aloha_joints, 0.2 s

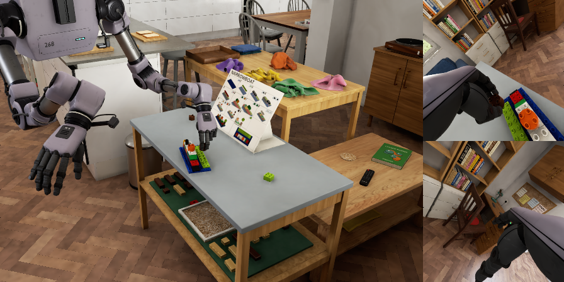R joints 42 5 84 139 93 -141, 663 -348 342, 6 -29 -96, 52 -81 27, 96, tips 15 -12 123, 26 105 124, 5 106 125, -16 106 122, -40 102 103. L joints -2 24 101 44 -66 -32, 457 338 105, 0 -1 -100, -83 56 -1, 24, tips 15 -27 124, 22 -66 125, 5 -66 125, -12 -43 56, -28 -40 51. Torso joints 615. Base. Camera 1459 -687 869, -60 65 -46, 73 68 1
[-0.030, 0.424, 1.761, 0.770, -1.154, -0.563, 0.24, 0.015, -0.027, 0.124, 0.022, -0.066, 0.125, 0.005, -0.066, 0.125, -0.012, -0.043, 0.056, -0.028, -0.040, 0.051, 0.726, 0.089, 1.470, 2.429, 1.627, -2.463, 1.00, 0.015, -0.012, 0.123, 0.026, 0.105, 0.124, 0.005, 0.106, 0.125, -0.016, 0.106, 0.122, -0.040, 0.102, 0.103, 0.615, 0.000, 0.000, 0.000]

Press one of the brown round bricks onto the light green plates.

[0.017, 0.349, 1.612, 0.712, -1.082, -0.632, 0.09, 0.020, -0.057, 0.112, 0.021, -0.050, 0.120, 0.005, -0.051, 0.119, -0.012, -0.043, 0.056, -0.028, -0.040, 0.051, 0.725, 0.088, 1.471, 2.430, 1.628, -2.463, 1.00, 0.015, -0.012, 0.123, 0.026, 0.105, 0.124, 0.005, 0.106, 0.125, -0.016, 0.106, 0.122, -0.040, 0.102, 0.103, 0.615, 0.000, 0.000, 0.000]
